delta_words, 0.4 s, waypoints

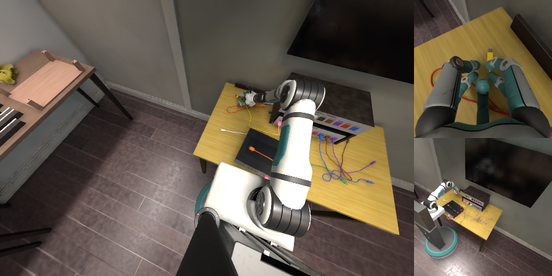R 264 831 711, -44 70 57, 81 58 -8, 25, tips 0 -22 146, 22 -7 147, 10 15 147, 12 -17 93, -17 -6 147. Base. Camera 1637, 0 91 42, 100 0 0

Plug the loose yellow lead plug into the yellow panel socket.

R left 10 down 22 away 45 cw 2 open 1i501500500m500500500r500500501l500500500 B500500500
